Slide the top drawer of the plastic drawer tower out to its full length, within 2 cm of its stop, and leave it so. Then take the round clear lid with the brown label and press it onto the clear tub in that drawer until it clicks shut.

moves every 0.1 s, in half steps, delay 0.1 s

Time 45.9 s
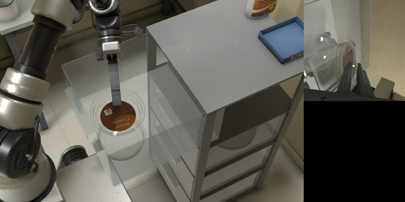C554 R473762433509560420507420441012e455650435

R498508499
hold
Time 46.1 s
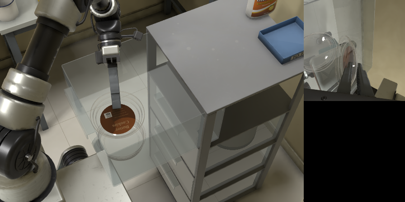C554 R473764433509560421507420440012e456652436

hold
R500510500500500500490
R501524498
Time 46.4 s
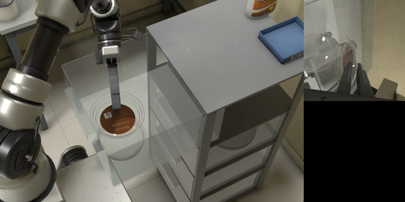C554 R473764433509560421507420440012e456652436

R503540499
R503552497
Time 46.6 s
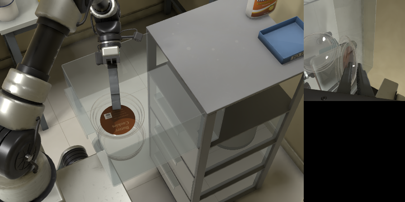C554 R473765433509560421507420440012e457653436

R503558497
R501556496e519540513
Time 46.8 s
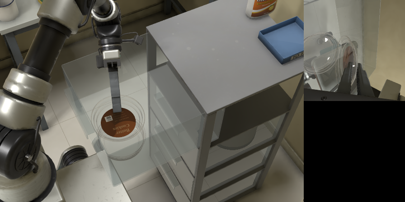C554 R473769433509560420507420440012e457656437

R501552498e527540507
R501546498e528536505
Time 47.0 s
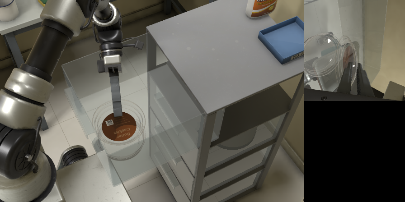C554 R473774433509560420507420441012e458660439

R501542496e519532506
R501536498e508526507
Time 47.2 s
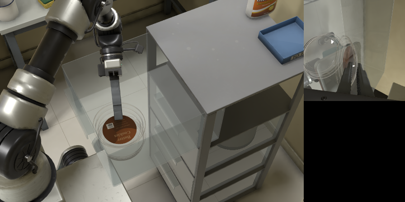C554 R473778432509560420507420441012e461663439

R501528498
R503520499500500500512
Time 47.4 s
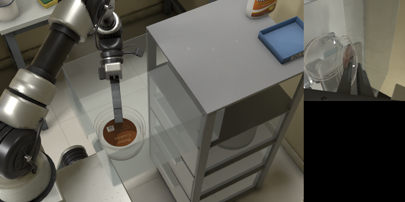C554 R473781432509560420507420441012e462665440

R501512498
hold
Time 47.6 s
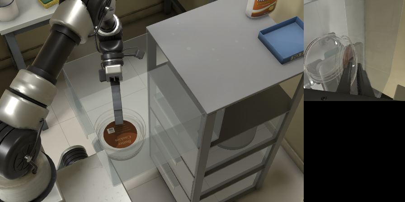C554 R473783432509560420507420441024e462667441

hold
R499500502502500501500
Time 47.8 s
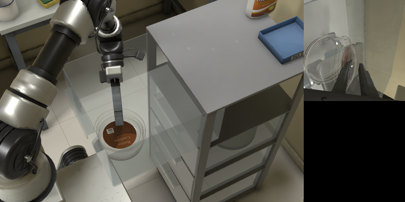C554 R473784432509560420507420441024e462668441

R499506510508500501500
R496512518516500501516
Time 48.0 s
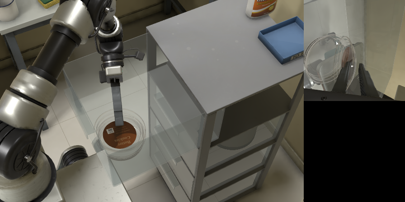C554 R473784432509560420507420440024e462668441

R494524530527500502500
R493534540534500505537
